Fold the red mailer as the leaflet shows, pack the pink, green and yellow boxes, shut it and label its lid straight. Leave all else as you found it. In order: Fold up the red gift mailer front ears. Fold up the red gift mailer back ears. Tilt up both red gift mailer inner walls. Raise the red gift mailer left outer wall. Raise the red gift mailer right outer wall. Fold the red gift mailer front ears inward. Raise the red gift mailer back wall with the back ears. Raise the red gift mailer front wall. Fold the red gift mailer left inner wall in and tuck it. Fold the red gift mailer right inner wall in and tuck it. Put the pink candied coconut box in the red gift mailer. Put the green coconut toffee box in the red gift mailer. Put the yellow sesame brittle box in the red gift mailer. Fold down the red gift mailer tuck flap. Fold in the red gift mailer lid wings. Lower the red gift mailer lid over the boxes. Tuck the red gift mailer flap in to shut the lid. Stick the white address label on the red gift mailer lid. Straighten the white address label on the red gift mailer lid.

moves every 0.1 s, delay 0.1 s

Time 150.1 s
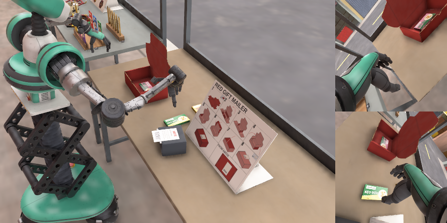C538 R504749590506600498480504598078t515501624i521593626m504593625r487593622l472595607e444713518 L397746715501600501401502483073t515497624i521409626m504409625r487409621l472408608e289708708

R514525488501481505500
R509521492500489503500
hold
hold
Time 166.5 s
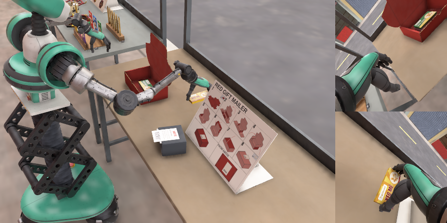C538 R535756610501600500588499547096t515480619i521611621m504611623r487612619l472603603e451721541 L397746715501600501401502483073t515497624i521409626m504409625r487409621l472408608e289708708

R438484466500480501500
R441486476499477502500
R449491495499474502500i500492503r500497501
R457496511500473502500
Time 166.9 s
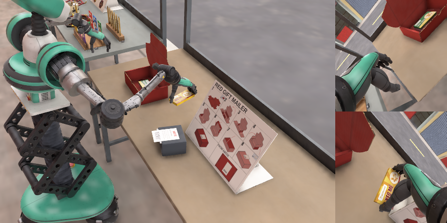C538 R514750598502600500576498565096t515480619i521611621m504611623r487612619l472603603e441712514 L397746715501600501401502483073t515497624i521409626m504409625r487409621l472408608e289708708

R462498519500472502500
R465499520500472501500
R465499521500472501500
R465499524500472501500
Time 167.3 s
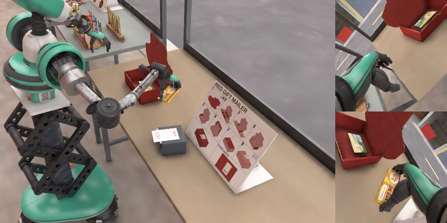C538 R495748603501600500542500591096t515480619i521611621m504611623r487611619l472603603e440709511 L397746715501600501401502483073t515497624i521409626m504409625r487409621l472408608e289708708

R466499531500473501500
R469501541500474501500
R473502555500476501500
R476502565500478501500
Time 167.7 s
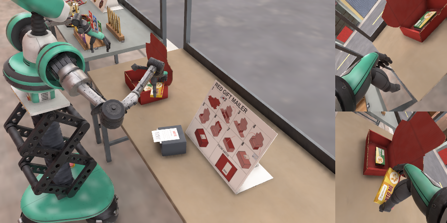C538 R481748615500600500504500600096t515480619i521611621m504611623r487611619l472603603e443717520 L397746715501600501401502483073t515497624i521409626m504409625r487409621l472408608e289708708

R476502569500479500500
R476502569501479500500
R476502568501479500500
R480501558501483500500t499505501m501495501r501496502
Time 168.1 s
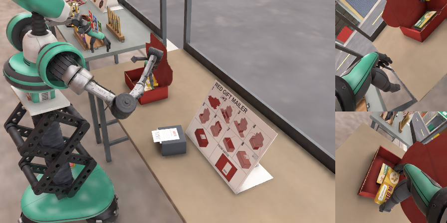C538 R472749643500600499473501596096t515480619i521611621m504611623r487611619l472603603e450725547 L397746715501600501401501483073t515497624i521409626m504409625r487409621l472408608e289708708

R489500533501490499500
R497500509
Ri499493502r500495502
hold
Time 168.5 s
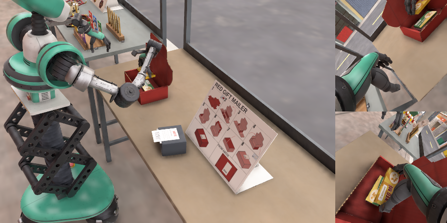C538 R466750659500600499457501590096t516480618i521611622m504611623r488611620l472603603e451725564 L397746715501600501401502483073t515497624i521409626m504409625r487409621l472408608e289708708

hold
hold
hold
hold
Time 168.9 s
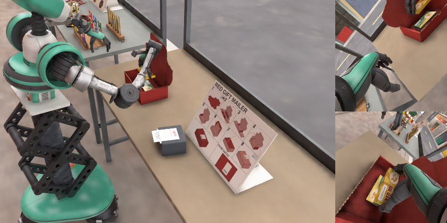C538 R466750659500600500457500590096t516479618i521611621m504610623r488610620l472603603e451725563 L397746715501600501401502483073t515497624i521409626m504409625r487409621l472408608e289708708

R501515500
R501531501
R500541501
R499538501
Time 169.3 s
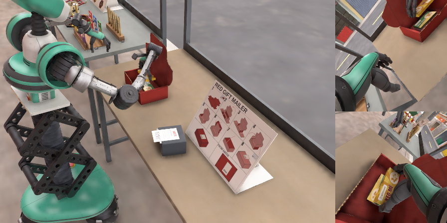C538 R467756659500600500457500590096t516479618i521611621m504610623r488610620l472603603e450727563 L397746715501600501401502483073t515497624i521409626m504409625r487409621l472408608e289708708

R499530500500501500500
R500520500
R500512500t497507502i500494503m500496501r500495502
R500507500t499505502i500495502m500497500r500496501
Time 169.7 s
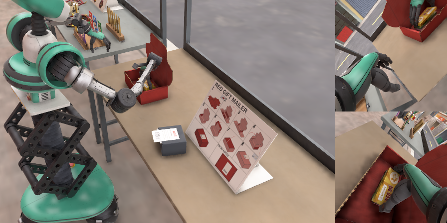C538 R466769659500600500458500591096t516479618i521611621m504610623r488610620l472603603e447731562 L397746715501600501401502483073t515497624i521409626m504409625r487409621l472408608e289708708

Rt499502500i500498500m500499500r500499500
Rt500499500i500500499m500501500r500500499
Rt500499499i500501499m500501499r500501499l500502499
Rt499498499i500502499m500502499r500502499l500503498
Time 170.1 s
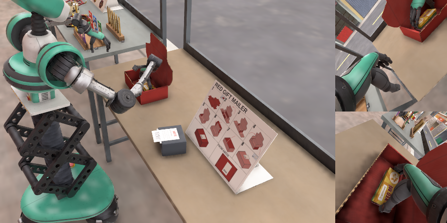C538 R466770659500600501458500591096t516479618i521611621m504611623r488611620l472603603e447732562 L397746715501600501401502483073t515497624i521409626m504409625r487409621l472408608e289708708

Rt500498498i500503498m500503498r500503499l500503498
Rt500495496i500507495m500507495r500507496l501504497
Rt497494496i500508494m500509493r500510493l500510492
Rt499496498r500507494
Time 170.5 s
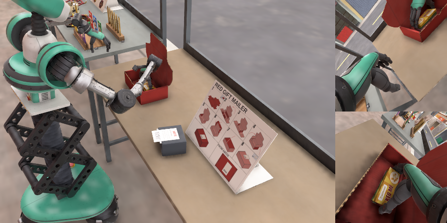C538 R466771659500600500458500591096t516475616i521615618m504615621r487614618l473604602e447732562 L397746715501600501401502483073t515497624i521409626m504409625r487409621l472408608e289708708

Ri500503498m500504497r500505496
hold
hold
R500485500l499504497
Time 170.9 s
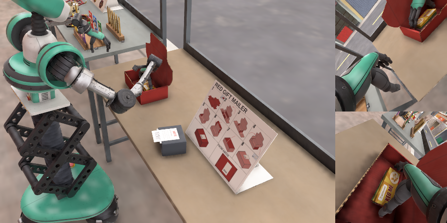C538 R466771659500600500458500591096t515471614i521621614m504622615r487622612l473611597e447732562 L397746715501600501401502483073t515497624i521409626m504409625r487409621l472408608e289708708

R500471500
R500462500l499504497
R500463499500501500500t500503501i500498502m500498502r500498502
R498468496502507499500i500499500m500500501r500497502
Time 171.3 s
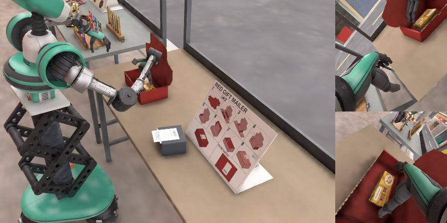C538 R466761659500600500458500591096t515471614i521621614m504622615r487623611l472615594e449729562 L397746715501600501401502483073t515497624i521409626m504409625r487409621l472408608e289708708

R497474493504514497500t500506503i500498501m500499501r500494504l500498502
R496477491505518496500t500503502i500496503m500496503r500496503
R496477491505519496500t500504503i500497503m500494504r500495503l500496504
R496478491505519496500i500497503r500496503
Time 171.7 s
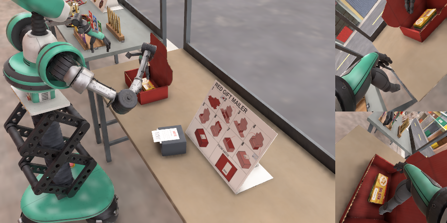C538 R465748656505600505477496597096t515476616i521618616m504619618r487617615l472614595e449728556 L397746715501600501401502483073t515497624i521409626m504409625r487409621l472408608e289708708

R496480492504517496500t500502501i500495503m500495503e501497482
R497487495503511497500t500502501
Rt500502501i500498501m500499500
R500499500t500503501i500498501m500499500
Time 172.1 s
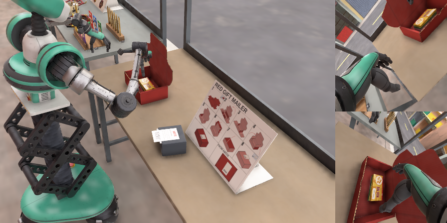C538 R464742654511599509497491600096t515479618i521613620m504613621r488614618l472611597e449727549 L397746715501600501401502483073t515497624i521409626m504409625r487409621l472408608e289708708

Rt501500500i501500500
Rt500499499m500501500
Rt500499500m500500501
Rt500503502i500497502m500498501r500499500l500499501
Rt500506504i500494504m500495503r500497502l500498502
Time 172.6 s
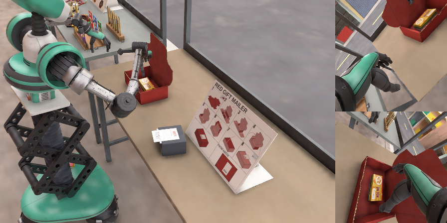C538 R464742654511599509496492600096t515480619i522613620m504614621r488614618l472611597e449727549 L397746715501600501401502483073t515497624i521409626m504409625r487409621l472408608e289708708

Rt500507504i500493504m500494503r500495503l500495503
Rt500506503i500493503m500495503r500494503l500495504
Rt500503501i500497501l500496503
hold
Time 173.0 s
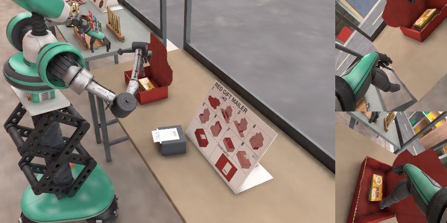C538 R464742654511599509496492600096t515487623i521605624m504607625r488608621l472606601e449727549 L397746715501600501401502483073t515497624i521409626m504409625r487409621l472408608e289708708

hold
hold
B500501498
B499503488
B498506470
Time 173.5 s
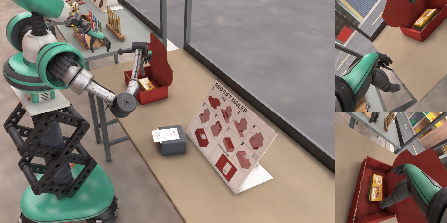C538 R465742654511599509497492600096t515488623i521605624m504606625r488607621l472605602e449727549 L397746715501600501401502483073t515497624i521409626m504409625r487409621l472408608e289708709

B497509453
B497511445
B497511446
B498509456
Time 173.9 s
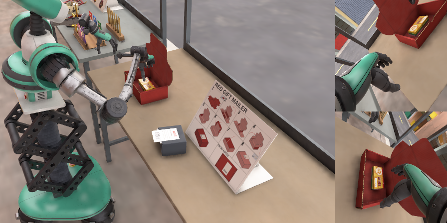C538 R468742640512599507510492599096t515488623i521605624m504606625r488607621l472605602e440727540 L410746709502600501400502497073t515497624i521409626m504409625r487409621l472408608e299708717

B499506474
hold
hold
hold
